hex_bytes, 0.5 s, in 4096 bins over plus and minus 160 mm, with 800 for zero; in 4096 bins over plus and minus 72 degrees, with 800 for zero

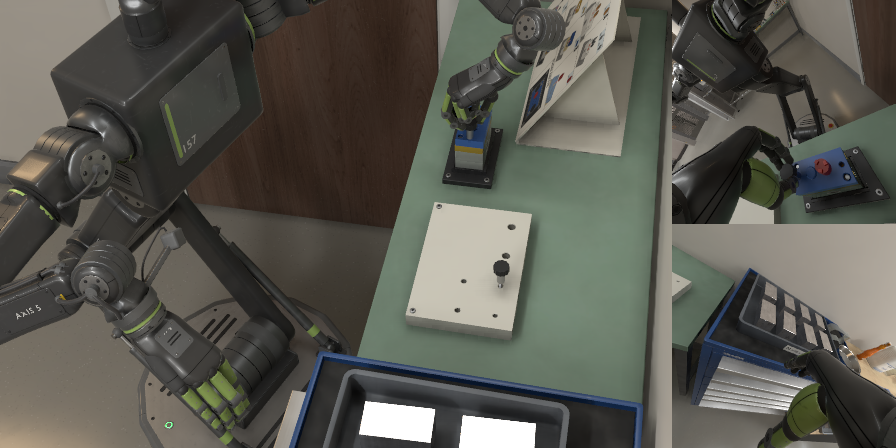R -279 1099 704, 0 100 0, 82 0 -57, 96, tips 15 -12 123, 21 106 124, 4 106 125, -13 107 122, -28 104 102. L 122 1171 1269, 0 100 -1, 100 0 -1, 16, tips 19 -31 124, 25 -62 125, 5 -63 125, -10 -43 56, -22 -42 51. Base. Camera 1302, -7 74 66, 100 10 0

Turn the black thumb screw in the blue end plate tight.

7FB8018018008008000008008008008008008008008008008008008008008008007FB7F680A800801A1BFF77E67ED7F27FD81A801800800800800800800800800800800800800
